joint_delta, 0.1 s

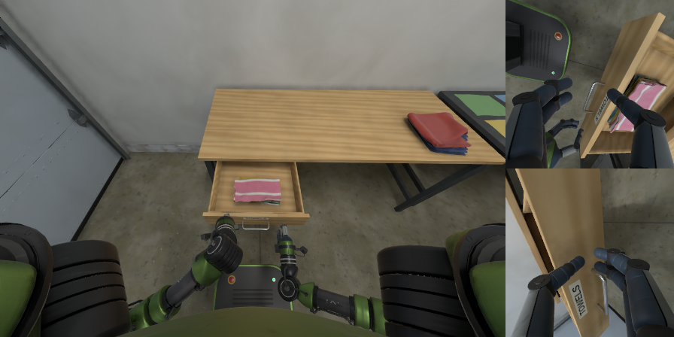R joints -74 -40 108 -98 -77 -65, 327 -134 730, 80 0 -60, -60 5 -80, 12, tips 0 -16 145, 12 14 147, -12 13 146. L joints -56 -29 144 -44 -90 -121, 287 89 837, 18 0 -98, 96 21 17, 51, tips 0 35 146, 12 -33 147, -12 -33 147. Torso joints 538. Base. Head 0 54. Camera 103 0 1534, 58 0 -81, 0 -100 0

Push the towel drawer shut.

R498532407425461570492t500504500i500495500m500495500 L500500500500500500499t500500500i500500500m500500500 E499500
